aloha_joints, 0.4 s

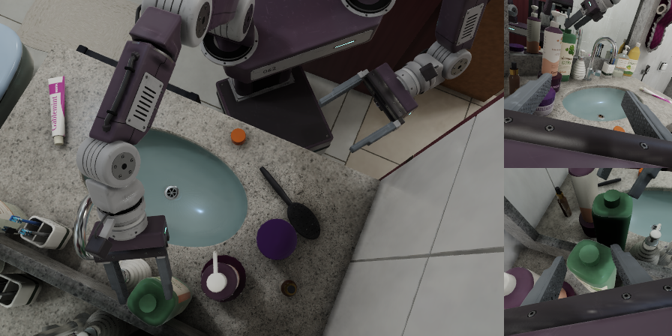R joints 41 30 68 27 43 141, 565 -515 274, 69 -19 -70, -26 -97 0, 67. L joints 2 25 131 95 81 24, 388 -59 227, 17 -98 -11, -98 -18 0, 104. Torso joints 640. Camera 594 -332 1005, -23 9 -97, 35 94 0
[0.037, 0.437, 2.295, 1.657, 1.419, 0.411, 0.95, 0.709, 0.526, 1.178, 0.472, 0.743, 2.460, 0.61, 0.640]

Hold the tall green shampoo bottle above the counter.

[0.038, 0.436, 2.296, 1.656, 1.420, 0.411, 0.95, 0.694, 0.587, 1.136, 0.472, 0.716, 2.465, 0.61, 0.640]
